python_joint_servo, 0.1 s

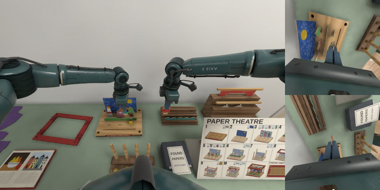R joints 103 29 -113 94 -79 73 -29, 480 -120 229, 0 0 -100, -100 -1 0, 2. L joints 94 22 -111 82 96 -72 -31, 511 98 176, 0 0 -100, -100 -1 0, 2. Torso joints 470. Base. Head 0 41. Camera 113 1 626, 75 0 -66, 0 -100 0
right.servo_j([1.804, 0.503, -1.978, 1.641, -1.377, 1.272, -0.514])
right.gripper.move(0.002)
left.servo_j([1.634, 0.388, -1.930, 1.434, 1.676, -1.252, -0.540])
left.gripper.move(0.002)
torso.move(0.470)
base.move(0.000, 0.000, 0.000)
head.move(0.001, 0.722)

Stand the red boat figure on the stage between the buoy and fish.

right.servo_j([1.805, 0.505, -1.978, 1.643, -1.378, 1.272, -0.513])
right.gripper.move(0.000)
left.servo_j([1.635, 0.387, -1.930, 1.435, 1.676, -1.252, -0.539])
left.gripper.move(0.000)
base.move(0.000, 0.021, -0.002)
